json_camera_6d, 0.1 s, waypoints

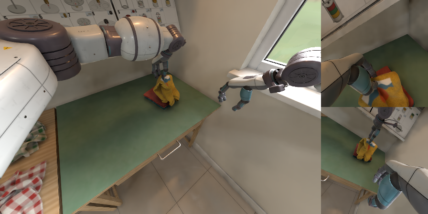R 332 -20 520, 1 70 72, -48 -63 61, 49, tips 22 23 153, 30 93 155, 6 93 155. L 8 -198 710, 12 76 64, 76 35 -55, 0, tips 21 -50 150, 29 -70 153, 6 -71 153. Base. Head -9 46. Camera 1321, 0 -70 -72
{"right": {"position": [0.332, -0.020, 0.520], "rotation": [-0.879, 0.347, -0.327, -0.477, -0.628, 0.614], "gripper": 0.049, "thumb": [0.022, 0.023, 0.153], "index": [0.030, 0.093, 0.155], "middle": [0.006, 0.093, 0.155]}, "left": {"position": [0.008, -0.198, 0.710], "rotation": [0.640, -0.554, 0.533, 0.759, 0.347, -0.551], "gripper": 0.000, "thumb": [0.021, -0.050, 0.150], "index": [0.029, -0.070, 0.153], "middle": [0.006, -0.071, 0.153]}, "base": [0.000, 0.000, 0.000], "head": [-0.150, 0.799]}

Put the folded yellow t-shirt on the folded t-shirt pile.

{"right": {"position": [0.331, -0.020, 0.521], "rotation": [-0.877, 0.349, -0.329, -0.480, -0.627, 0.614], "gripper": 0.049, "thumb": [0.022, 0.023, 0.153], "index": [0.030, 0.093, 0.155], "middle": [0.006, 0.093, 0.155]}, "left": {"position": [-0.002, -0.194, 0.721], "rotation": [0.639, -0.555, 0.532, 0.760, 0.351, -0.548], "gripper": 0.000, "thumb": [0.023, -0.059, 0.147], "index": [0.029, -0.064, 0.151], "middle": [0.006, -0.069, 0.152]}, "base": [0.000, 0.000, 0.000], "head": [-0.152, 0.799]}
